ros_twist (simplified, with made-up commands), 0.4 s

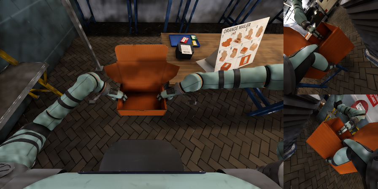R 393 -119 844, 0 11 -99, 0 99 11, 3, tips 10 32 104, 17 47 104, 3 48 105. L 393 117 840, -1 -10 -100, 0 100 -10, 3, tips 9 -32 103, 17 -48 104, 5 -48 104. Base. Head 0 50. Camera 142 0 1336, 52 0 -86, 0 -100 0

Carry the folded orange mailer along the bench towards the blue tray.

right_twist: {linear: {x: -0.001, y: 0.000, z: 0.000}, angular: {x: -0.03, y: 0.00, z: 0.00}}
right_gripper: {position: 0.000}
right_thumb: {thumb_x: 0.000, thumb_y: 0.000, thumb_z: 0.000}
right_index: {index_x: 0.000, index_y: 0.000, index_z: 0.000}
right_middle: {middle_x: 0.000, middle_y: 0.000, middle_z: 0.000}
left_twist: {linear: {x: -0.001, y: -0.005, z: -0.001}, angular: {x: 0.04, y: 0.00, z: 0.00}}
left_gripper: {position: 0.000}
left_thumb: {thumb_x: 0.000, thumb_y: 0.000, thumb_z: 0.000}
left_index: {index_x: 0.000, index_y: 0.000, index_z: 0.000}
left_middle: {middle_x: 0.000, middle_y: 0.000, middle_z: 0.000}
cmd_vel: {linear: {x: 0.019, y: 0.027}, angular: {z: -0.076}}
head: {pan: 0.00, tilt: 0.00}
